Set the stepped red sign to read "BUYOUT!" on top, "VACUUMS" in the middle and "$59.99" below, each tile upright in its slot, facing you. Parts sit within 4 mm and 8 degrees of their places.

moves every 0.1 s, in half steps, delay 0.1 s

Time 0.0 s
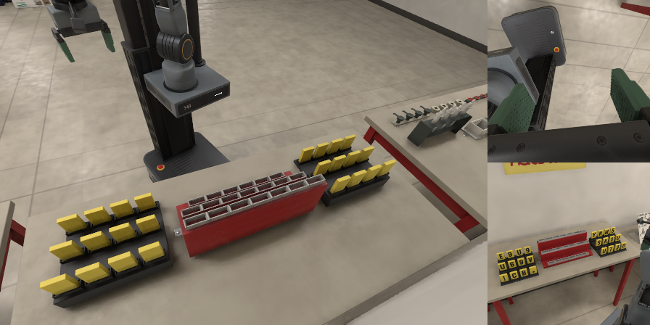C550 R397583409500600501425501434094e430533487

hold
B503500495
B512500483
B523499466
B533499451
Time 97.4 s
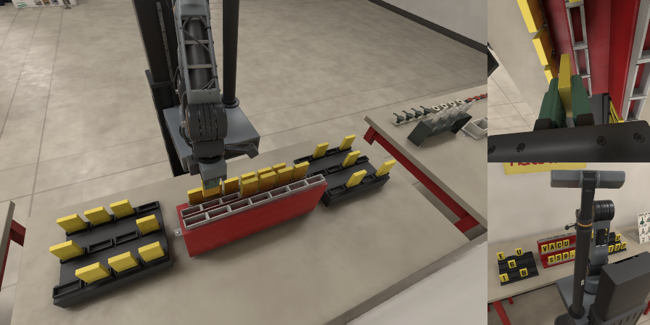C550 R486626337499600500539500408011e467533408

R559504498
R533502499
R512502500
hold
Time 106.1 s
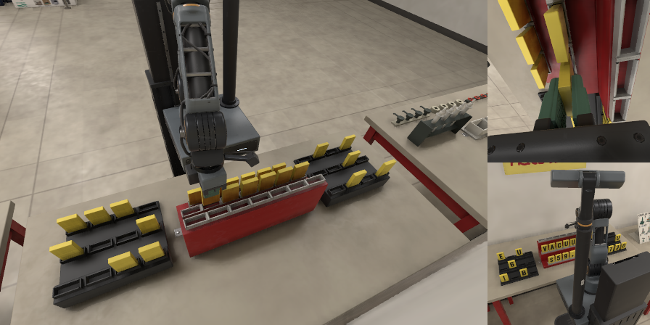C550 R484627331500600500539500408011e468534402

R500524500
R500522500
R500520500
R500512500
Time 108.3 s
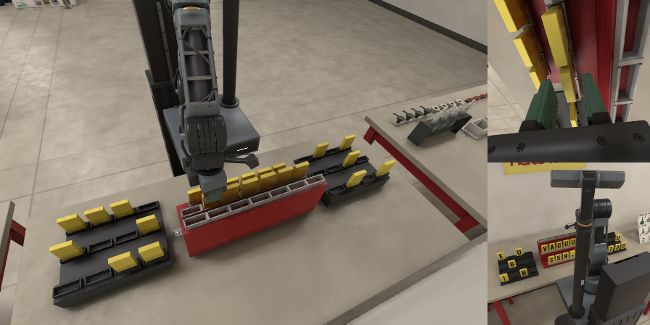C550 R483627331500600500539500408032e468534403

R441482481
R424512475
R412532473
R408544470
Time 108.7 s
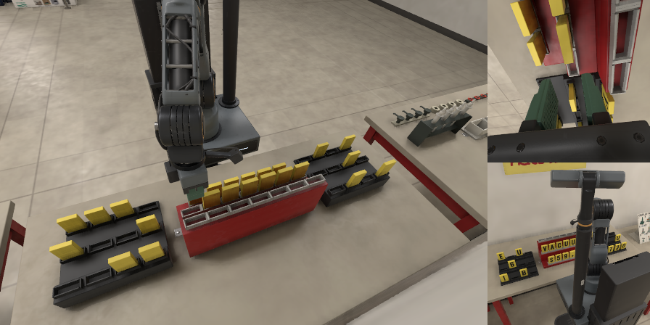C550 R472622327500600500539500408032e466534403

R408550470
R412550473
R422546474
R437540481
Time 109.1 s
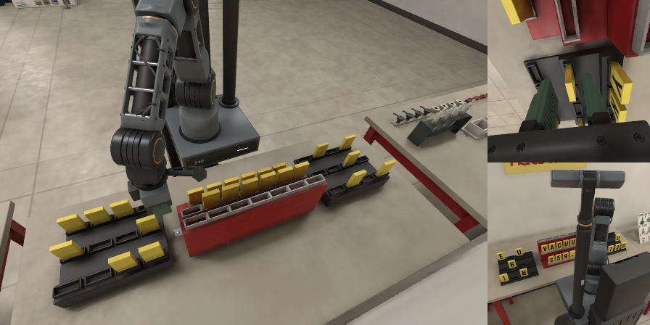C550 R453632321501600500539500408032e461537393

R459526487
R480512495
hold
hold
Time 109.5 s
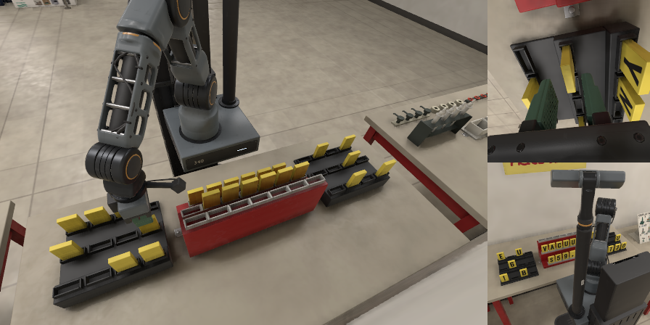C550 R444637319501600500539500408032e458539387

hold
R501520498
R501540498500500500482
R501548498
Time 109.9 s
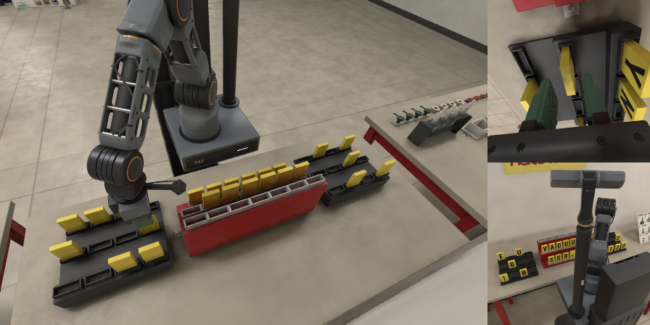C550 R444640318500600500539500408032e458540386

R500540500
R502524501
hold
R500500500
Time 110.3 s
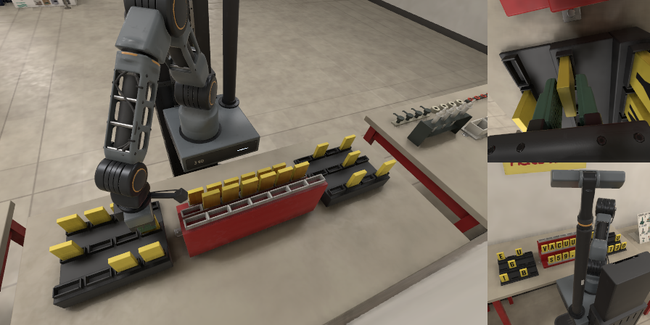C550 R444647318500600500539500408016e457542381

R500500500500500500486
hold
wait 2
R500498500
R500490500
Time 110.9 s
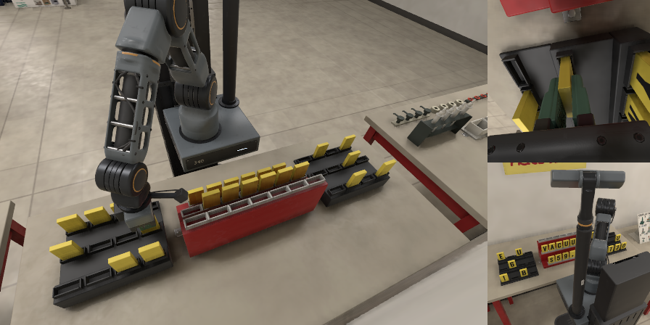C550 R444647318500600500540500408011e457542381

R500476500
R502456501
R506440501
R520432505
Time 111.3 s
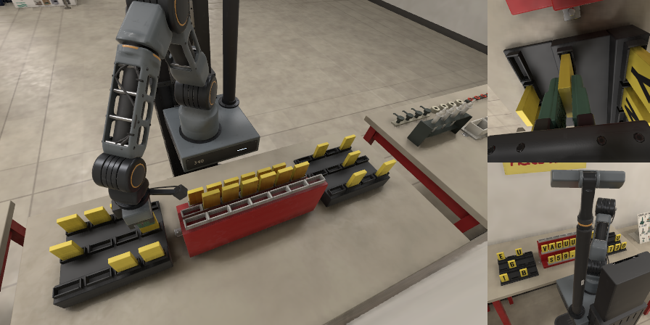C550 R444642318500600500539500408011e457540384

R536432510
R558444516
R572462520
R580480522
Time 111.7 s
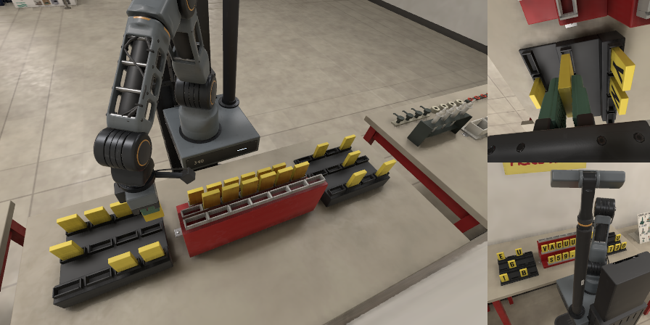C550 R451628320500600500539500408011e461536393

R581492521
R570502519
R555506514
R530504509
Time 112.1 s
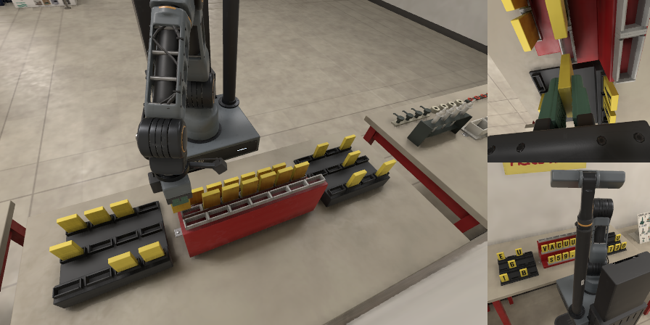C550 R468626325500600500539500408011e465535399

hold
hold
hold
hold
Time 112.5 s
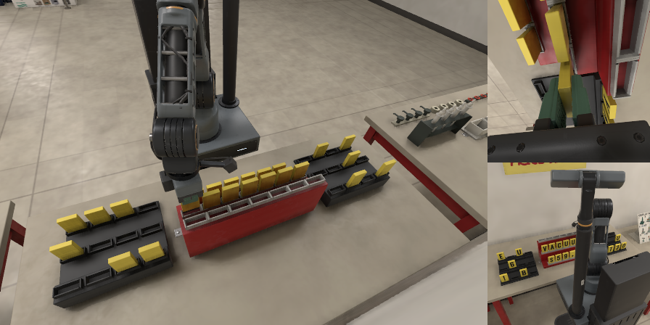C550 R471626326500600500539500408011e466535399

R498510499
R498520499
R500526500
R500526500
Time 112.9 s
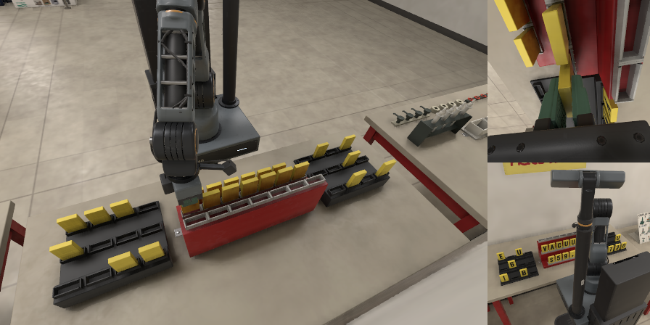C550 R471629326500600500539500408011e466535398

R500522500
R500518500
R500512500
hold
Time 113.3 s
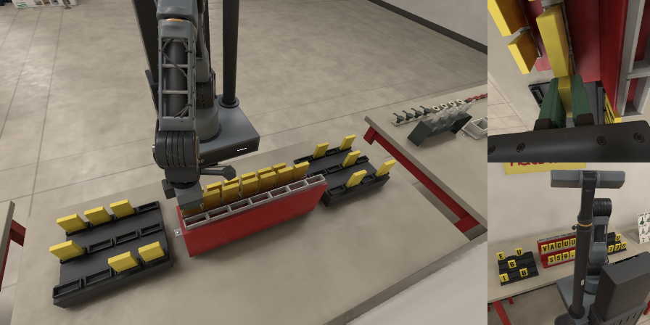C550 R471634326500600500539500408011e466536396

hold
R500502500500500500510
R500502500500500500508
hold
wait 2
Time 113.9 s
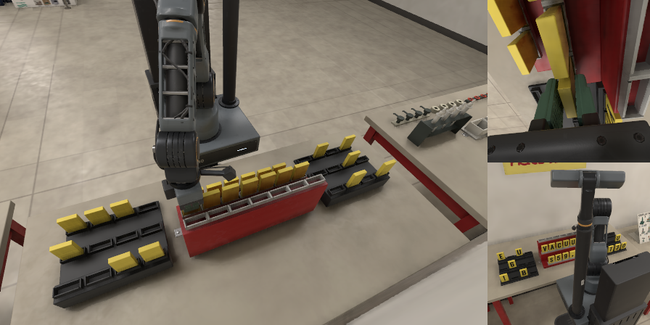C550 R471634326500600500539500408021e466536395

hold
R500492500500500500513
R500480500
R502464501
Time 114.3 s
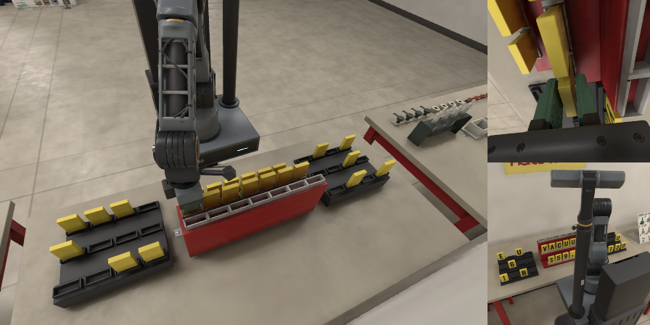C550 R471633326500600500539500408019e466536396

R505446503
R518438513
R534444525
R555464537
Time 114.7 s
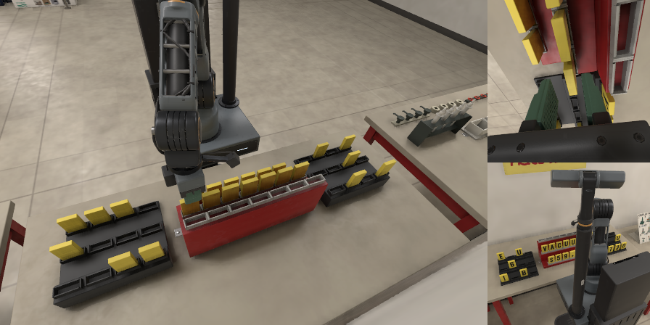C550 R474622328500600500539500408032e466534402

R574486551500500500500
R586504559
R588510562
R590512563
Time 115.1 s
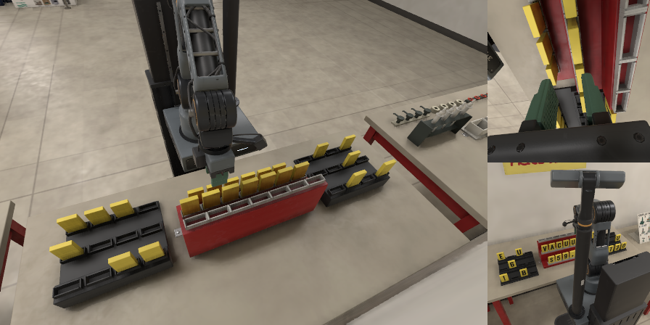C550 R489619338499600500540500408032e467533411

R592512565
R594514566501500498500
R593514563
R593516563
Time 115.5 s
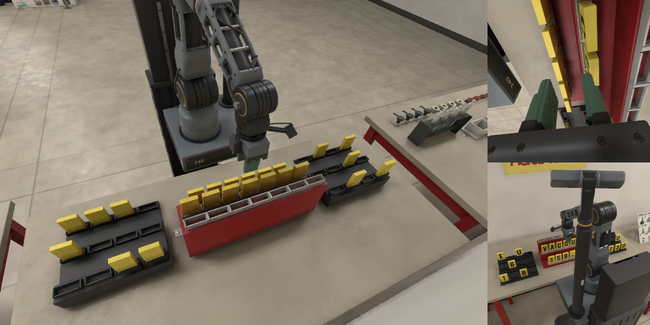C550 R509622352499600500539500408032e467532415

R593518563
R590522563
R588526562
R591530562
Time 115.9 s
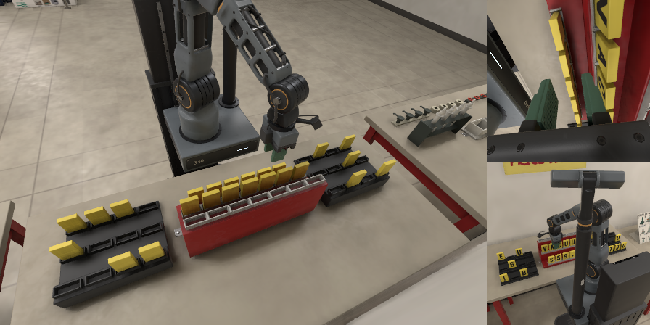C550 R528626365499600499539500408032e471533413

R591530562
R591532562
R588532562
R591532562
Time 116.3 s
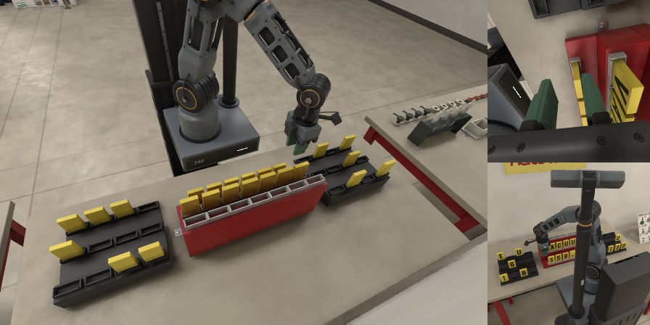C550 R546632378499600499539500408032e481535409

R593530563
R589530561
R583530559
R574530551
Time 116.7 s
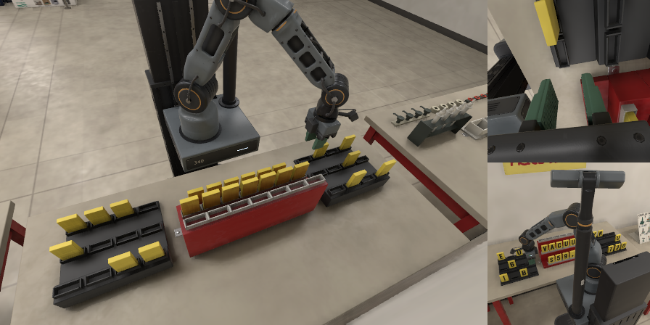C550 R565638391499600499539500408032e496539409

R560526540
R538518525
R519510511
R503502502501500498500
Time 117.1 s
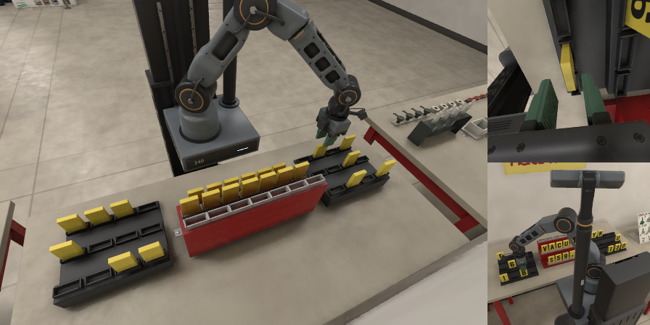C550 R576642399499600499539500408032e506545411

R500500500
hold
R501512498
R499530497
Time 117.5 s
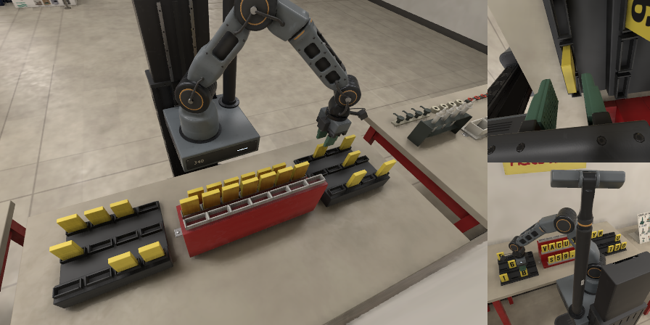C550 R576643399500600500540500408032e507545411

R499544497500500500482
R500544500
R500532500
R500516500
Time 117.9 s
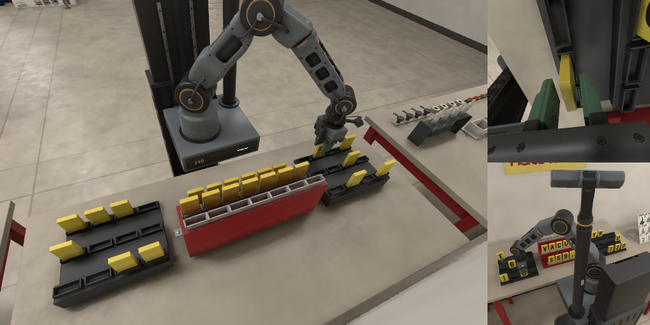C550 R576651399499600500540500408023e510548410

hold
hold
R498498499500500500486
hold
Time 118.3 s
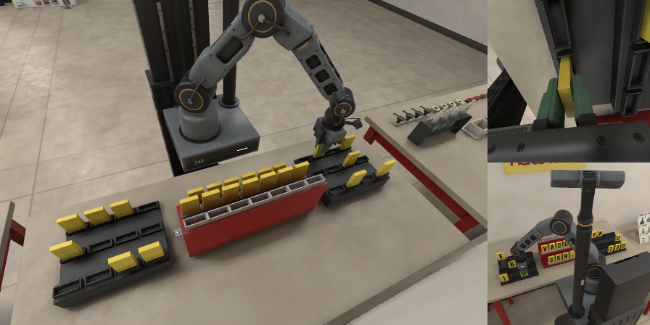C550 R576652399500600500540500408012e511548410

hold
hold
R500494500
R500482500
R498464499
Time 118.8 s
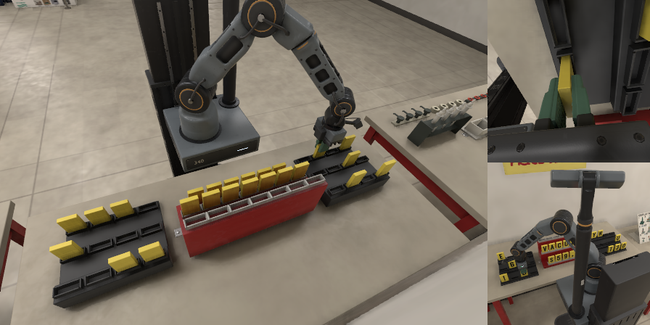C550 R576651399500600500540500408011e511548410

R498444496
R493430484
R488424469
R479426453
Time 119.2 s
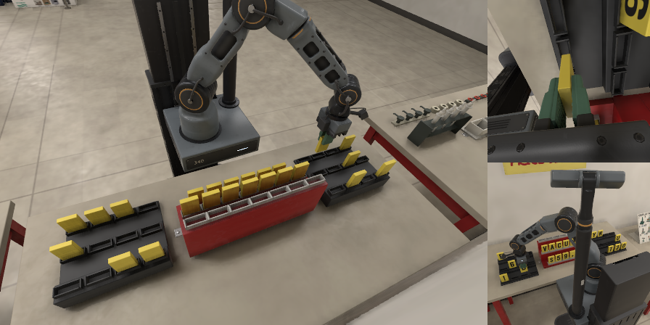C550 R575639397500600500540500408011e506544410

R471434436
R466442424
R465444418
R465446418
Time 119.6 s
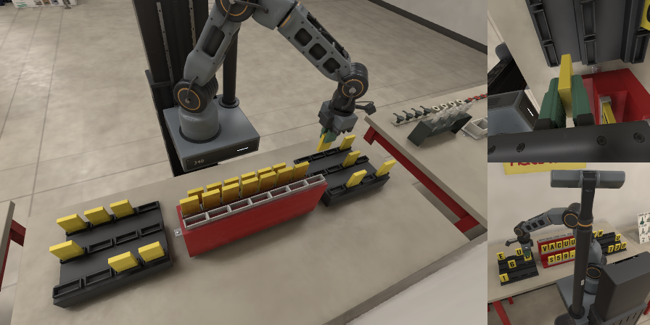C550 R569625383500600500540500408011e497540408

R465446418
R463452417
R461458414
R462470412
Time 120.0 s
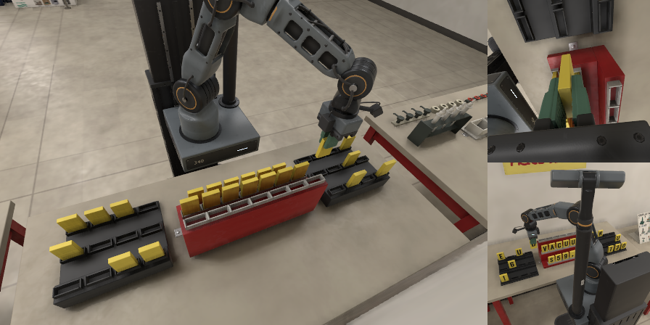C550 R561614365500600500540500408011e491538404

R462482412
R466492421
R471498436
R483502459
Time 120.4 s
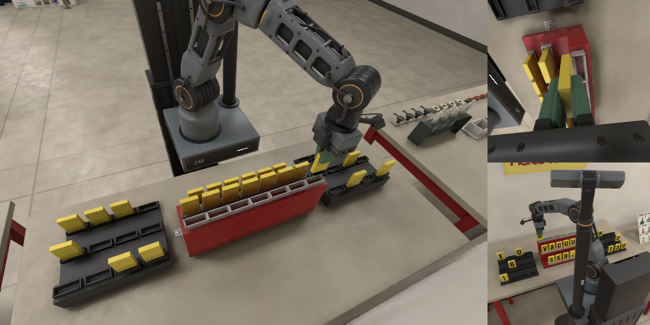C550 R554611348500600501540501408011e489539399

R493502480
hold
hold
hold
hold
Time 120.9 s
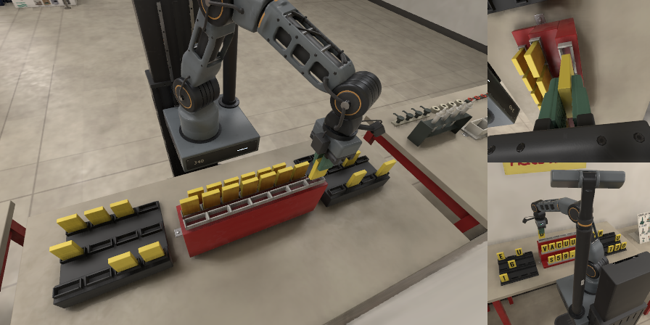C550 R552611344500600500540500408011e490539397

R499510502
R499520502
R500526500
R500524500
R500524500
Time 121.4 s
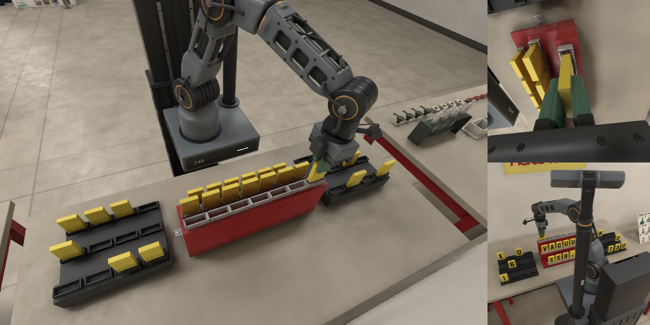C550 R552614344500600500540500408011e490540396

R500520500
hold
R500502500
hold
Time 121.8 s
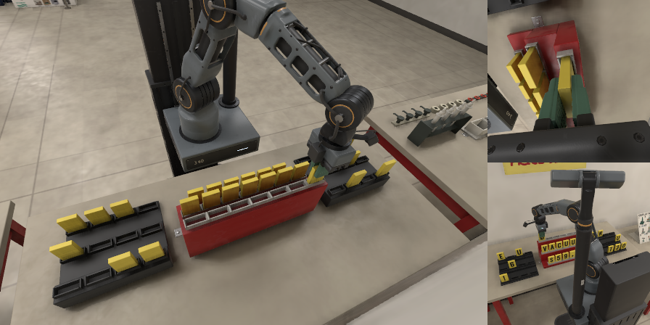C550 R552618344500600500540500408011e491540396

hold
R500500500500500500510
R500500500500500500508
hold
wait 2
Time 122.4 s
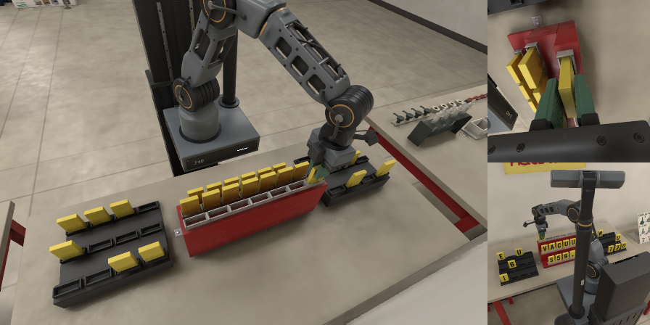C550 R552618344500600500540500408021e491540396

hold
R500494500500500500513
R500484500
R502466501
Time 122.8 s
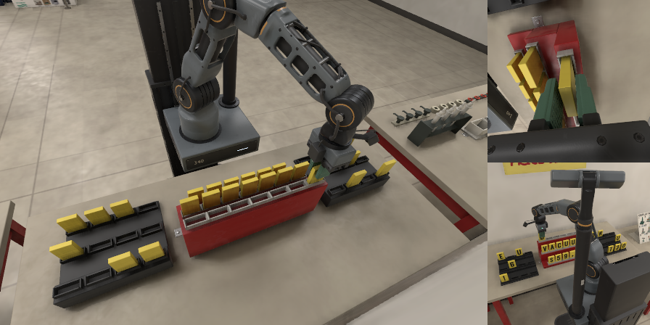C550 R552618344500600500540500408019e491540396

R503448502
R515442507
R532450512
R553476520
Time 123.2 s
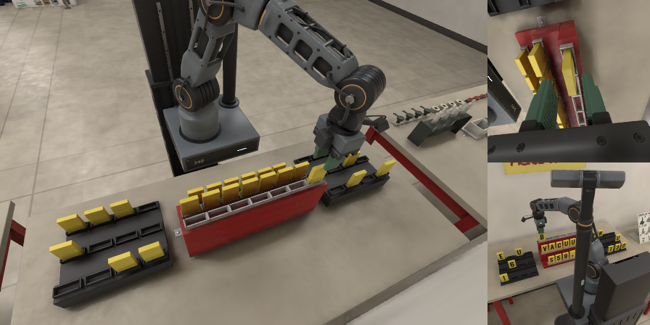C550 R554607345500600500540500408032e490539397

R568508527
R578534530
R578552530
R574562528
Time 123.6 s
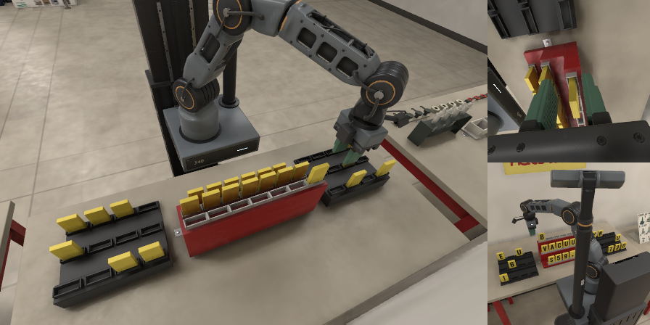C550 R569610351499600500540500408032e497543396

R573566530
R571566529
R566566526
R558560521
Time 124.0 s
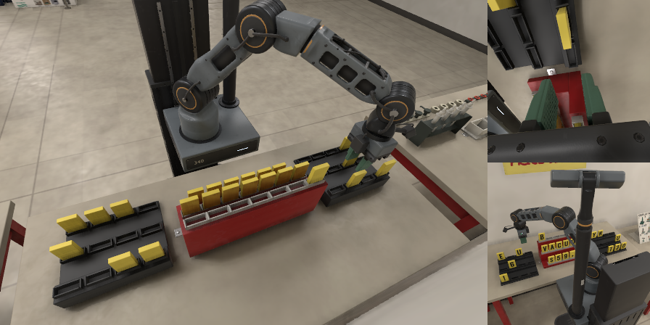C550 R584623357499600500540500408032e510551394

R546550516
R531534511
R513514505
hold
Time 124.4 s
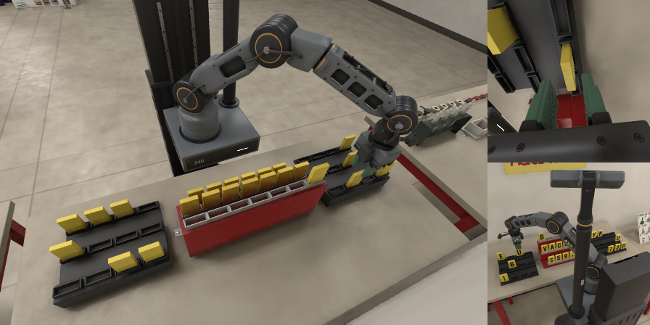C550 R593633360499600500540500408032e518559394

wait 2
R500500500
R500504500
R501520498
R501538498500500500482
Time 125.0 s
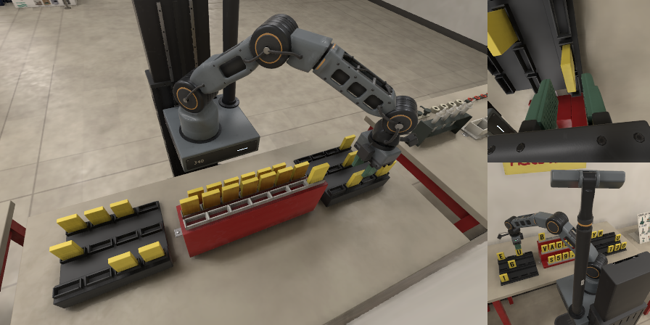C550 R593633360500600500540500408032e518559394

R501546498
R500540500
R500524500
hold
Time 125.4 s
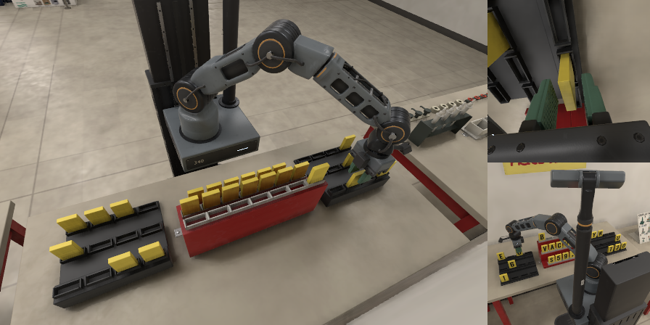C550 R593641360500600500540500408032e520562393

hold
R500500500500500500486
R500500500
hold
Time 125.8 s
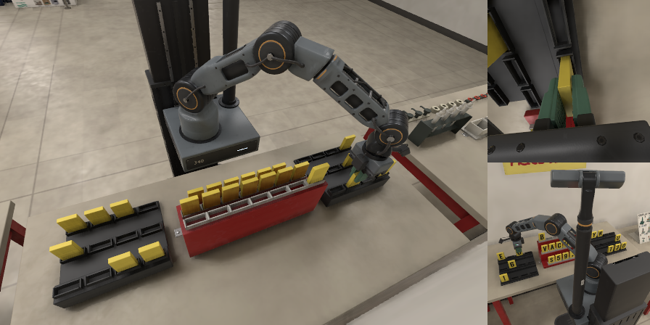C550 R593642360500600500540500408012e521562393

hold
R500498500
R500488500
R500472500
R497448498
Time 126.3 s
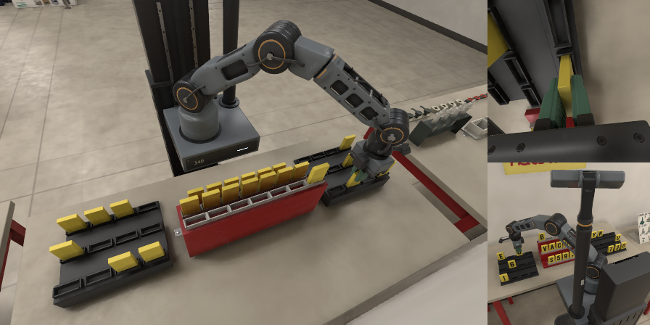C550 R593641360500600500540500408011e520562393

R492428498
R479416492
R466408487
R449410481
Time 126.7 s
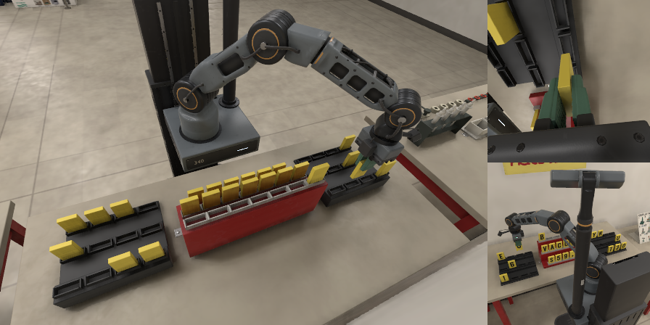C550 R590625359500600500540500408011e516557394

R437414476
R430418472
R429420471
R424426471
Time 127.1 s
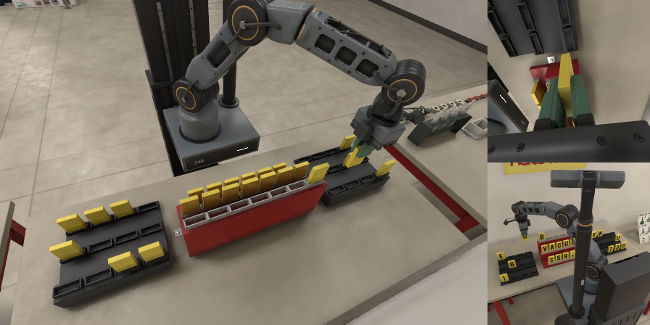C550 R577607353500600500540500408011e505548395

R419438468
R412452464
R406468462
R406484462
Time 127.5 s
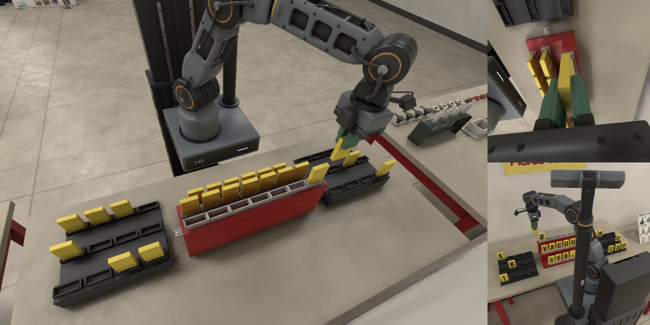C550 R560595346500600500540500408011e493541397

R409498464
R427518470
R448536478
R471556487
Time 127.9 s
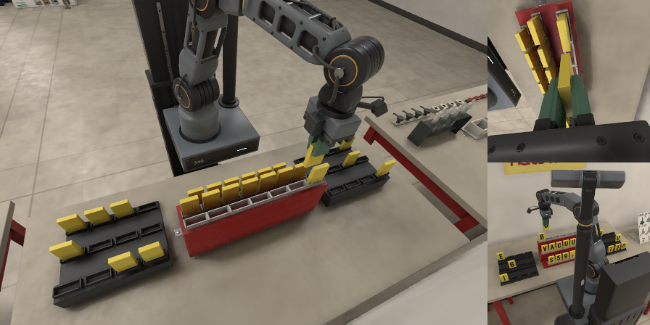C550 R542596340500600500540500408011e483537399

R487566495
R498564499
R500552500
R500528500
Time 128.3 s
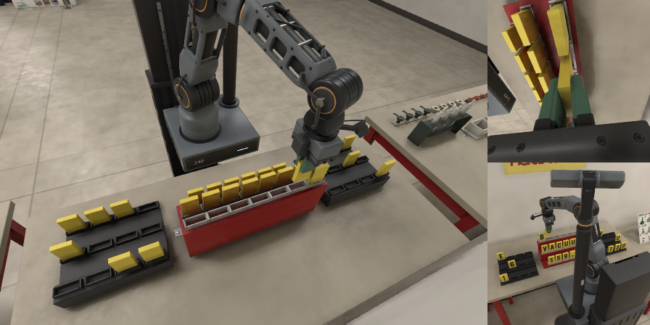C550 R540609339500600500540500408011e483537398

hold
R500500500
hold
R500502500
R500510500
R500518500
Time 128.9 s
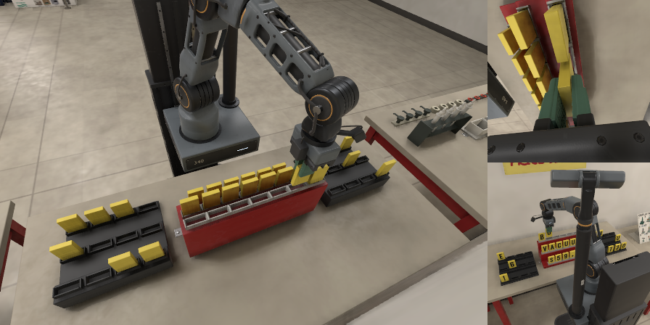C550 R540611339500600500540500408011e484537398

R500524500
R500524500
R500522500
R500520500
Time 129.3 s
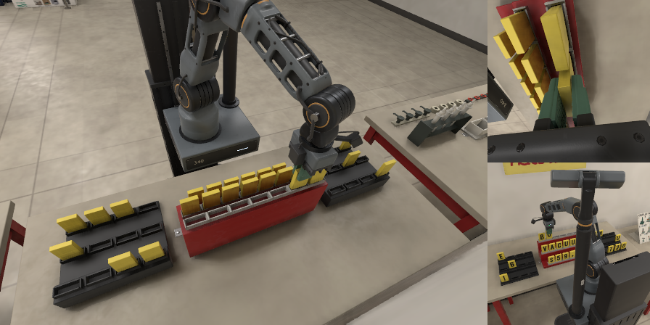C550 R540616339500600500540500408011e485538397

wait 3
R500502500500500500510
R500502500500500500508
hold
hold
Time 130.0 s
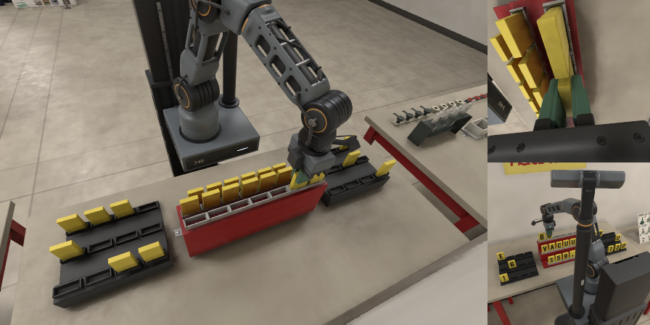C550 R540618339500600500540500408011e485538396

hold
hold
R500492500500500500513
R500482500
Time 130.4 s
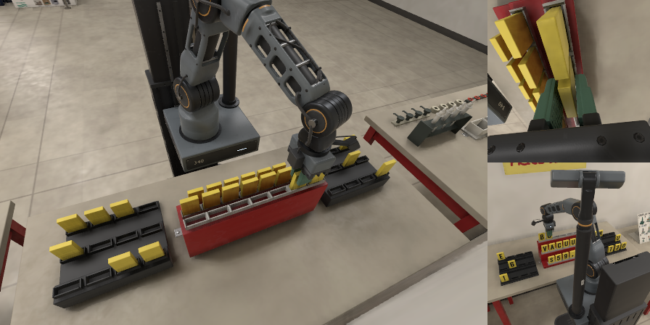C550 R540618339500600500540500408019e485538396

R497464498
R495446497
R482440491
R465448484
